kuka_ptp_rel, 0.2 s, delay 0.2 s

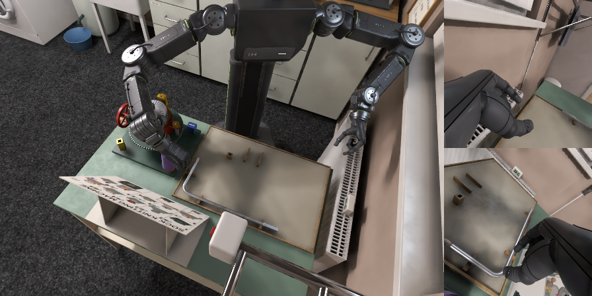R joints 34 67 -37 91 101 -66 -55, 489 -350 156, 0 1 -100, 46 89 1, 15, tips 13 20 105, 13 59 105, 5 36 63, -8 34 56, -18 33 51. L joints 60 79 -84 126 11 -28 137, 501 214 222, 34 -74 -58, -91 -42 0, 18, tips 13 -18 105, 13 -61 105, 5 -36 62, -8 -34 56, -18 -33 50. Torso joints 711. Base. Camera 974 -275 981, -55 8 -83, 8 100 4

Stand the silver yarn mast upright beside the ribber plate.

R: PTP_REL {A1 1.53, A2 -4.08, A3 -3.15, A4 -3.85, A5 -6.12, A6 -1.14, A7 1.16}
R: GRIP(14.8)
L: PTP_REL {A1 -0.01, A2 0.03, A3 0.01, A4 0.05, A5 -0.04, A6 -0.02, A7 0.03}
L: GRIP(17.7)
